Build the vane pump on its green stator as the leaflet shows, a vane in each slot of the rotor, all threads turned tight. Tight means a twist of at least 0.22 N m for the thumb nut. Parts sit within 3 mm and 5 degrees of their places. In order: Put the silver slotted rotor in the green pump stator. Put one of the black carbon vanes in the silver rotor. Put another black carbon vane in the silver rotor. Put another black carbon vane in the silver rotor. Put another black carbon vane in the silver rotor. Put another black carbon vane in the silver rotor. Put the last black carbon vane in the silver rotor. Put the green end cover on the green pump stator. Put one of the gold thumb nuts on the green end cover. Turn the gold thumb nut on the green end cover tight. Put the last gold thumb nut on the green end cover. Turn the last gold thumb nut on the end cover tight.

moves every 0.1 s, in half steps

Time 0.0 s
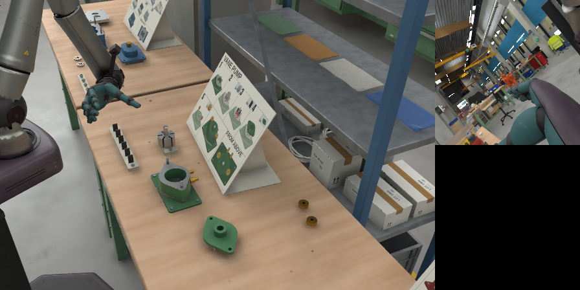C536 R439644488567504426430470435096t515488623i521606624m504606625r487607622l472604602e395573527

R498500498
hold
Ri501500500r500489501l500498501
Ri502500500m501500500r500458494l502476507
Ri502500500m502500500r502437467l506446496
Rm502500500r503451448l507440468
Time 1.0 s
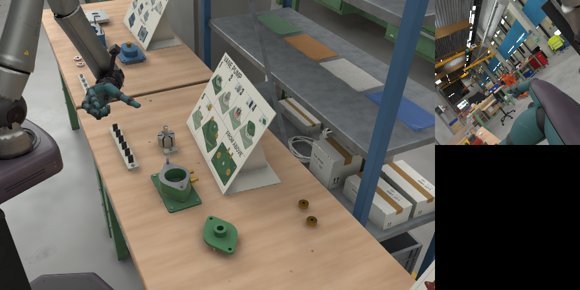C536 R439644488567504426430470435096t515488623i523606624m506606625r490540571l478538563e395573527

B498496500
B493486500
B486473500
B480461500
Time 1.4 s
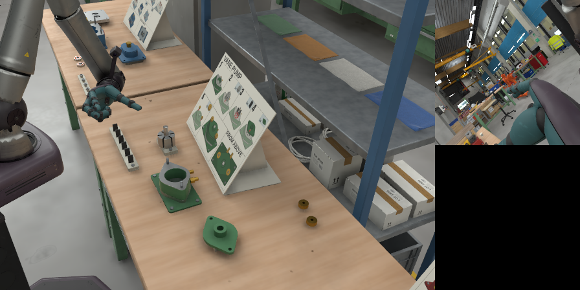C536 R441644483567504426430470435096t515488623i523606624m506606625r490540566l479539560e397573521

B475453500
B473448500
B473448500
B475451500
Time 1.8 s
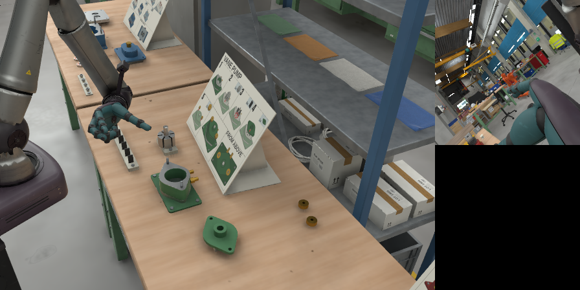C536 R451644459567504426430470435096t515488623i523606624m506606625r490540566l479539560e406573498

B479459500
B484469500
R498498502 B491482499
hold
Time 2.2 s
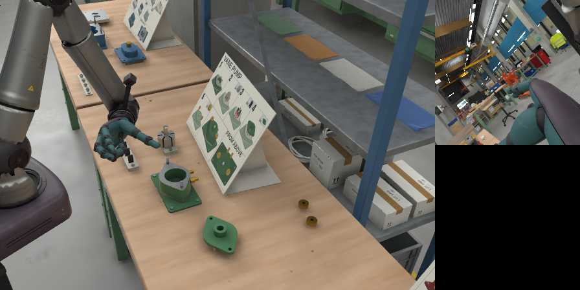C536 R457644444567504426430470435096t515488623i523606624m506606625r490540566l479539560e412573484

hold
hold
hold
hold
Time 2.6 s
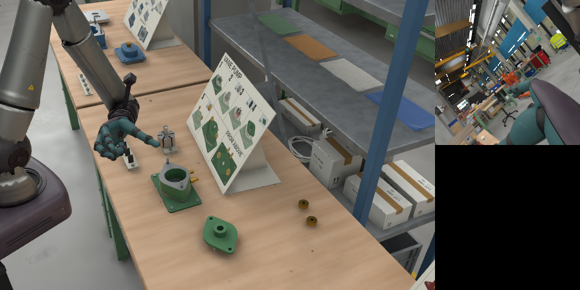C536 R457644445567504426430470435096t515488623i523606624m506606625r490540566l479539560e412573484

hold
hold
hold
R498496498
R498486498e500486500
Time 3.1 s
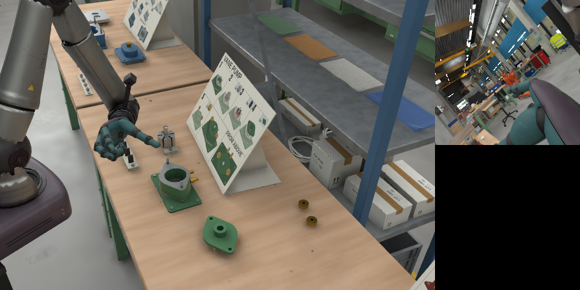C536 R457644445567504426430470435096t515488623i523606624m506606625r490540566l479539560e412573484

R498470498e500470500
R501452496e498454498
R501438496e493442491
R501438496e495442493
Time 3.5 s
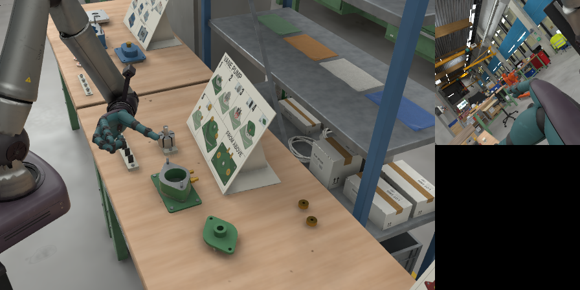C536 R457637445567504426430470435096t515488623i523606624m506606625r490540566l479539560e412566483

R498442498e498444498
R498446498e502446502
R500444498e502446502
R500450498e505448507
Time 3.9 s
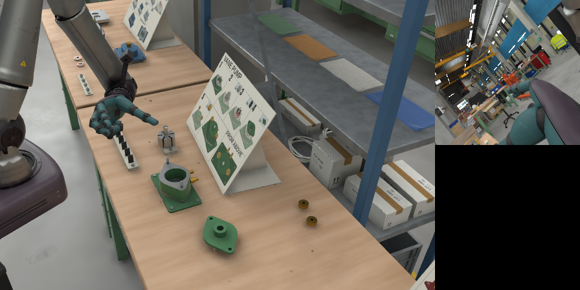C536 R457628445567504426430470435096t515488623i523606624m506606625r490540566l479539560e411557483

R501464496e507462509
hold
R498494498
R498498498
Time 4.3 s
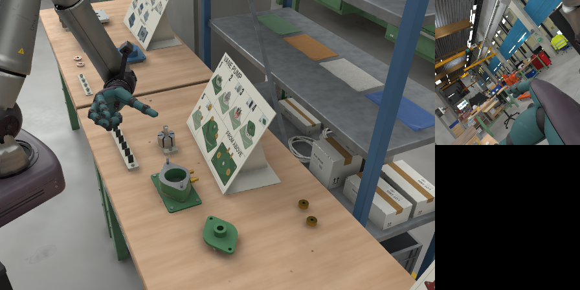C536 R457623445567504426430470435096t515488623i523606624m506606625r490540566l479539560e412552484

hold
hold
hold
R501502496502500498500
R502506498505498495500
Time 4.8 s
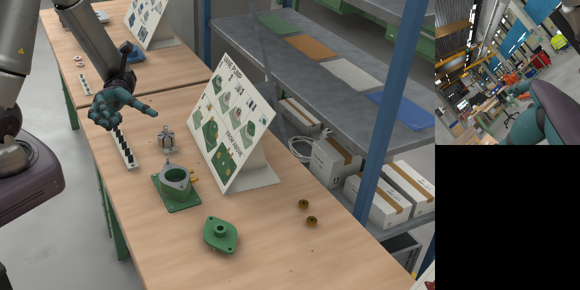C536 R457623445567504426430471435096t515488623i523606624m506606625r490540566l479539560e412552484

R504514499510496490500
R506524501517494483500
R510536502523492476500
R513546506530490469500e495508517
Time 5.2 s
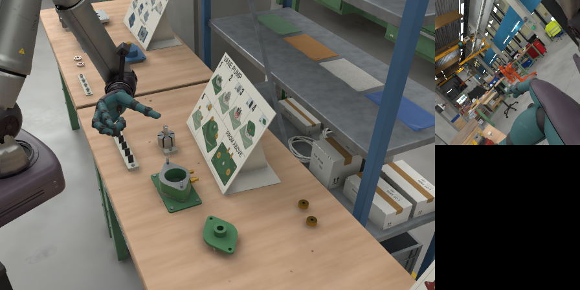C536 R458628445570504429430485430096t515488623i523606624m506606625r490540566l479539560e412553484

R517556509537490462500e494510521
R518566513544490455500e492510523
R519576520554492448500e492512521
R520586526561494444500e492512523
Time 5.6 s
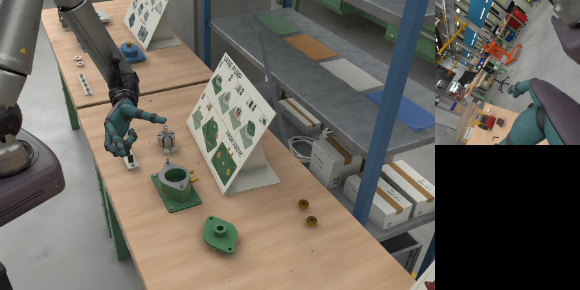C536 R462639448574501433434521428096t515488623i523606624m506606625r490540566l479539560e412555489

R520592534568498439500e490514525
R519600542572504435500e489516527
R521606552579508433500e487518528
R521610565585514434500e485518528
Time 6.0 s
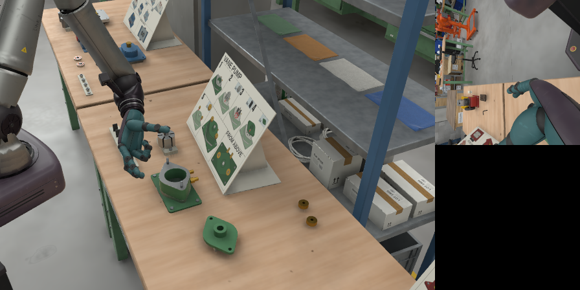C536 R465656456573500432451570448096t515488623i523606624m506606625r490540566l479539560e410558493

R521612577591520433500e483518529
R519612591597526436500e483518529
R518610605602532441500e480520531
R516606618605538445500e481520529
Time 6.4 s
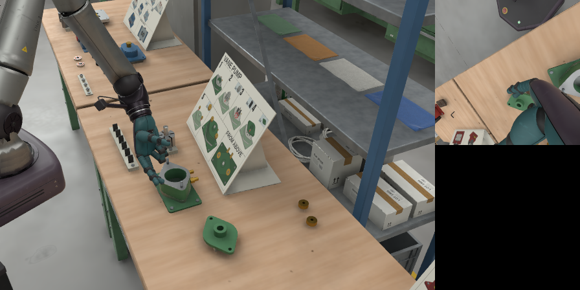C536 R468675471564513425480598500096t515488623i523606624m506606625r490540566l479539560e407562499

R514600630608542452500
R512590642610544460500
R508576652611544469500
R505562659609546479500e477522526
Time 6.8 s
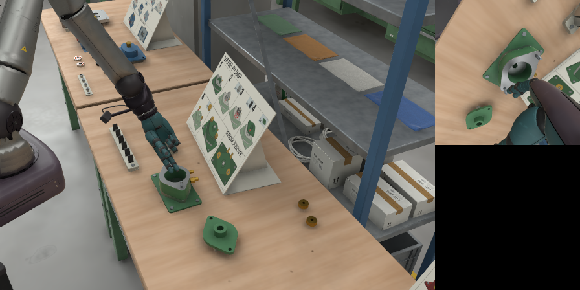C536 R470691495552546428510581558096t515488623i523606624m506606625r490540566l479539560e403566505

R500548662606544486500e479522525
R496534662604542496500
R489520658601540503500
R483506653596536511500e475524524
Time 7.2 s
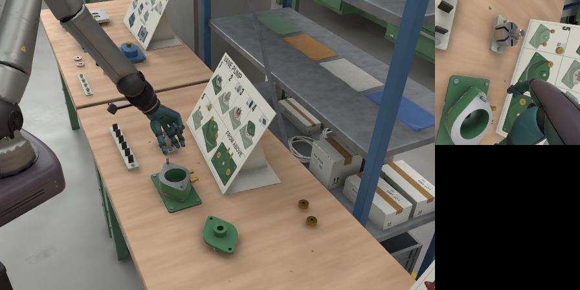C536 R468698523539580454531536588096t515488623i523606624m506606625r490540566l479539560e400570509

R481492643587532513500e476522522
R479484632580526518500e478522521
R477476618572522521500e478520519
R476474603565518522500e481520517
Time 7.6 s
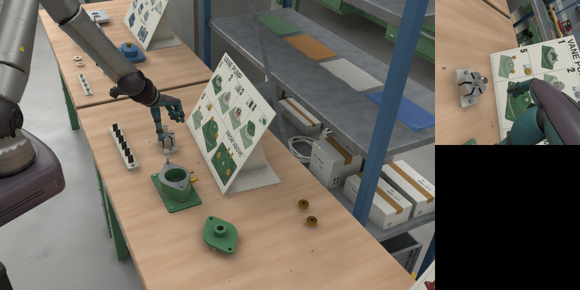C536 R465697547525596489543499590096t515488623i523606624m506606625r490540566l479539560e396573512

R475472587555514522500e483516513
R477474571547510520500e486514512
R480476555538506517500e488512510
R485480542528504513500e491510507
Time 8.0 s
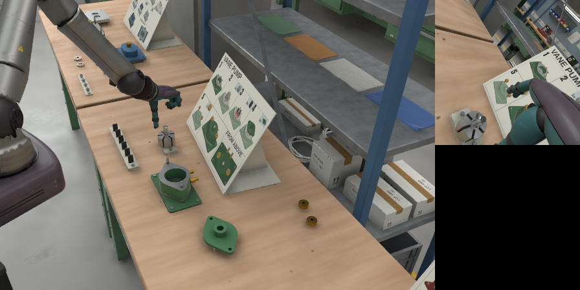C536 R461693560515598513550481585096t515488623i523606624m506606625r490540566l479539560e393575514

R489484527519504509500e495506505
hold
hold
R500498500502500500500
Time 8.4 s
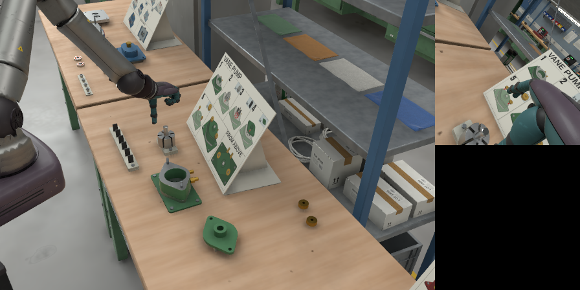C536 R459691563512597519551477583096t515488623i523606624m506606625r490540566l479539560e393576515

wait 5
R499498494
hold
hold
hold
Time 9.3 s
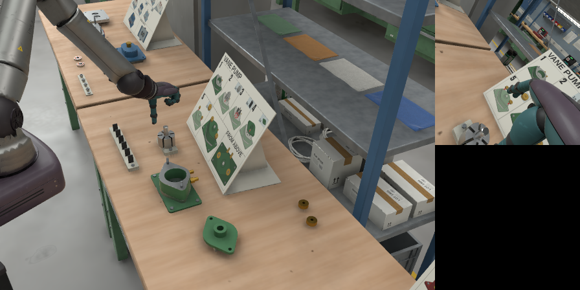C536 R459691563512597519551477583096t515488623i523606624m506606625r490540566l479539560e393576515

R501516494t500502501i500497501m500498500
R499536492t500512501i500485501m500488500
R499556492t500511501m500488500
R499562494t500513500i500489500m500488500
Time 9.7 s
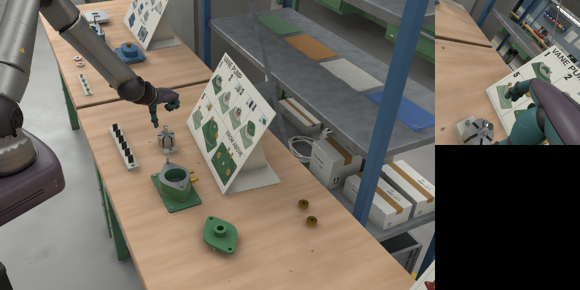C536 R459697562512597519551477583079t515499624i523591626m506595625r490540566l479539560e393580517

R499564494t500512500i501490500m500488500
R499562494t500513500i500489500m500488500e501560529
R501556496t500514500i500489500m500488500e499558526
R501548496t500512500i500488500m500488500
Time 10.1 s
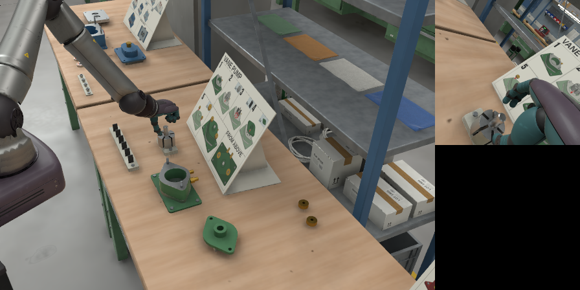C536 R459708561512597519551477583049t515515624i523578626m506580625r490540566l479539560e394589522

R501532496t500510500i500490500m500488500
Rt500507500i500494500m500495500
Rt500502500i500497500m500495500
Rt500499500m500499500
Rt500507499i500495499m500495499r500500499l500500499
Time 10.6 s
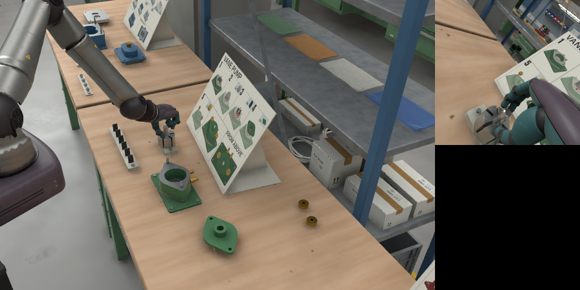C536 R459711561512597519551477583033t515522624i524570626m506570625r490540566l479539560e394594524

Rt500502500i500499500m500499500r500501500
Rt500506499i500496499m500497499r500500499
Rt500503500i500496500m500496500r500500501
Rl500500501
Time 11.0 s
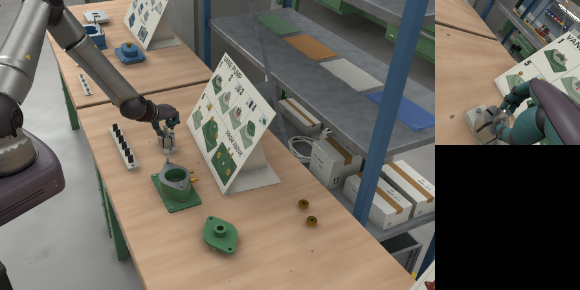C536 R459711561512597519551477583023t515528624i524565625m506567625r490540566l478539559e394594524

Rt500502501i500496501m500496501
Rt500503500i500496500m500496500
Rt500504500i500495500m500495500
Rt500504500i500498500m500495500r500500499
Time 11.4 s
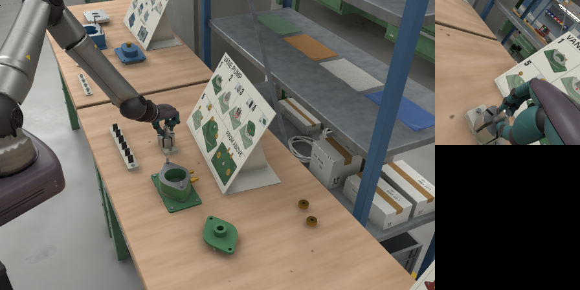C536 R459711561512597519551477583015t515531624i524561626m506561625r490540567l478539560e394594524

Rt500504500m500495500
Rt500502500m500495500
Rt500499500m500495500
Rt500502499i500496499m500499499
